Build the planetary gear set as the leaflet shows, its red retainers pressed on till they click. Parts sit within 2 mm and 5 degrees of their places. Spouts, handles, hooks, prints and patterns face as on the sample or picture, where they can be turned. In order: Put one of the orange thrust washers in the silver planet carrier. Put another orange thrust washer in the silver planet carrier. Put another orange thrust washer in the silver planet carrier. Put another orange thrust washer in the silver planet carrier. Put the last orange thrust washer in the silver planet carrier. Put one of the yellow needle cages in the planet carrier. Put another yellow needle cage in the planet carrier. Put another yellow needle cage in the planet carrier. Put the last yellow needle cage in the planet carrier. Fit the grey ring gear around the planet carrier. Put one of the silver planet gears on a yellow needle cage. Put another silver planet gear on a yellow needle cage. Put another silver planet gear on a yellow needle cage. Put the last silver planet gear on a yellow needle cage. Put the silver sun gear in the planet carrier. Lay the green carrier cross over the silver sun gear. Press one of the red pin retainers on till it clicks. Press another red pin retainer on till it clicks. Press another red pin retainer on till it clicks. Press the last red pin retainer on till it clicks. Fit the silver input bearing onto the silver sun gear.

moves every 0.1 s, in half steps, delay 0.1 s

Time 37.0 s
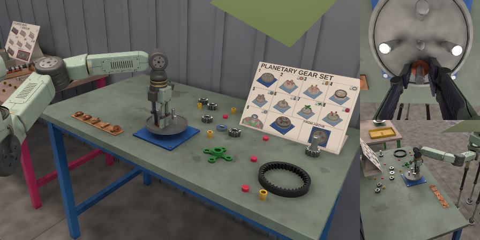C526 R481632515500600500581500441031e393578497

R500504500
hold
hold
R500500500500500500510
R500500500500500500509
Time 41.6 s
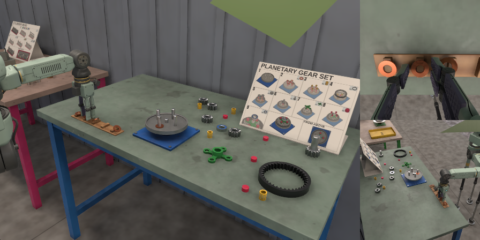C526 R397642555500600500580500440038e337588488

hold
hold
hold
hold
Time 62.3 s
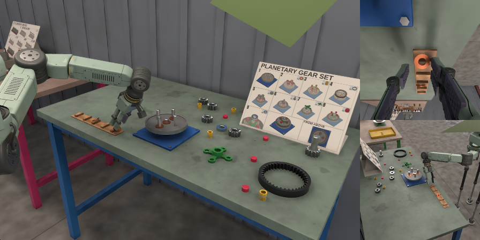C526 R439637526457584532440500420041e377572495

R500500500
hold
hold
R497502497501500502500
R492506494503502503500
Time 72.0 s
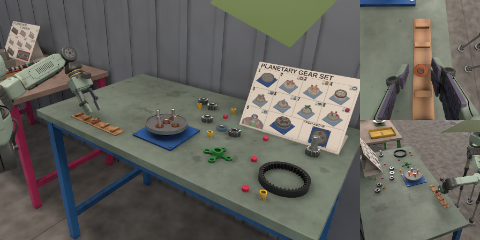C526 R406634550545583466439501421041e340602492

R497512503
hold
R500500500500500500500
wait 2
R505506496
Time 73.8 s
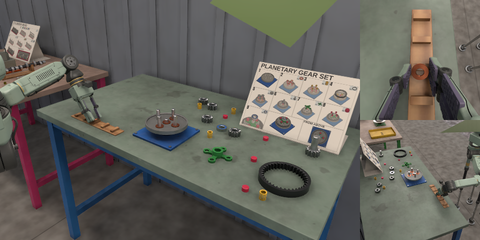C526 R407642548544584467440500420033e338606490

hold
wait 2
R505482503501500502500
R511462501503500503500
R532446494508504509500
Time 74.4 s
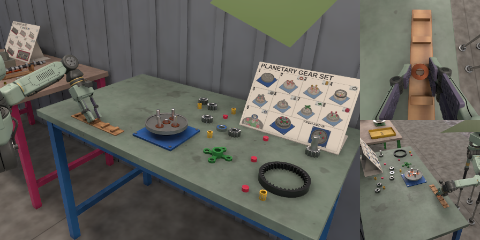C526 R408641548544584467440500420032e338605490

R555442484512506514500
R579448478512506516500
R592460475512506516500
R598468475515506517500
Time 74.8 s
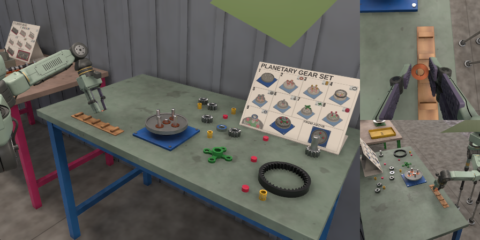C526 R418629546535589472437500422032e344596493

R597472474515506517500
R598474472513506515500
R599474474516506515500
R598472475516506515500
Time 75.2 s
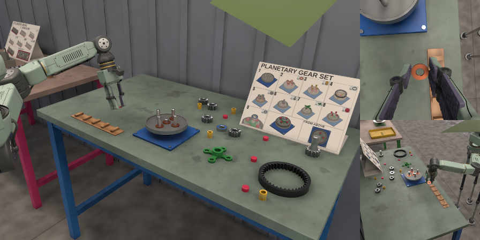C526 R439623540522595480434500425032e358588497

R599472474516508515500
R601474472516508515500
R598478475516506515500
R595482475515506514500
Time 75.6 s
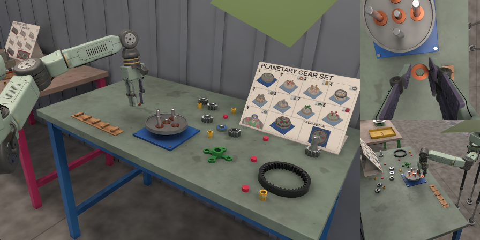C526 R460617535510599490430500429032e378579498

R588492476513506512500
R562510483511504509500
R535524491507502505500
R514524498
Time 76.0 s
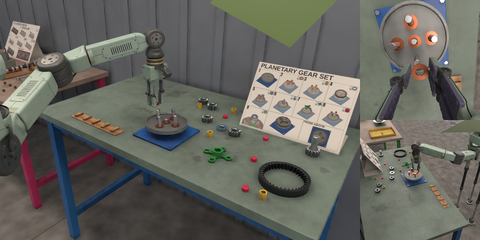C526 R478616530500600499427499432032e397575495

R504516499
hold
R500502500
hold
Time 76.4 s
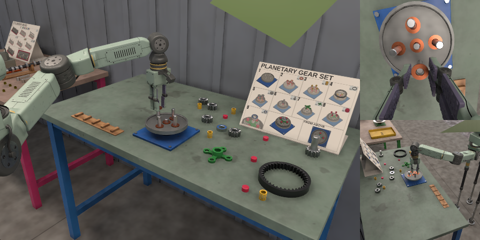C526 R480619529500600500427500432032e398576495

hold
hold
hold
R498504501
R498506501
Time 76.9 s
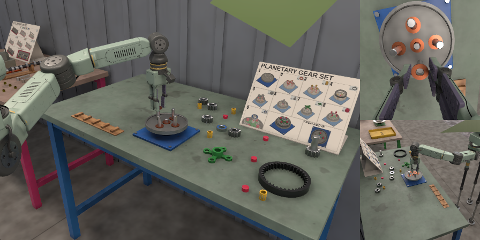C526 R480620529500600500427500432032e398577495

R500510500
R500510500
R500512500
R500512500
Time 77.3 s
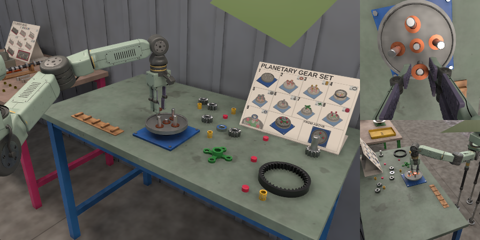C526 R480622530500600500427500432032e398577496

R500512500
R500510500
R500510500
R500512500
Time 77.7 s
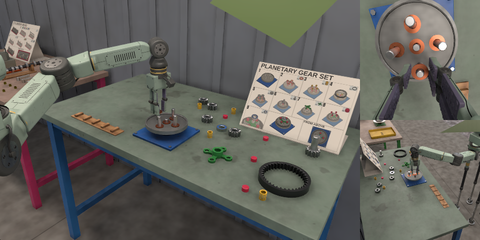C526 R480624529500600500427500432032e397579496

R500512500
R500512500
R500512500
R500512500
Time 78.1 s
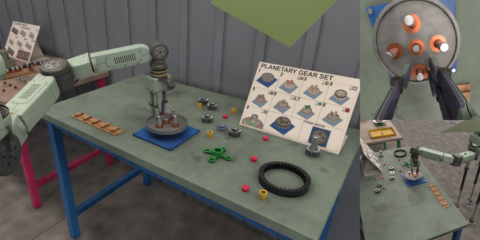C526 R480627529500600500427500432032e397580497

R500512500
R500510500
R500510500
R500512500
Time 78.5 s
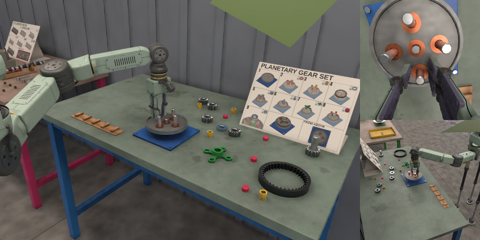C526 R480629529500600500427500432032e396581497

R500512500
R500510500
R500510500
R500510500
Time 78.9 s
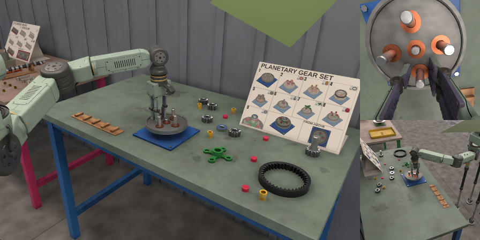C526 R480631529500600500427500432032e396582497

hold
R500502500
hold
hold
R500502500500500500510
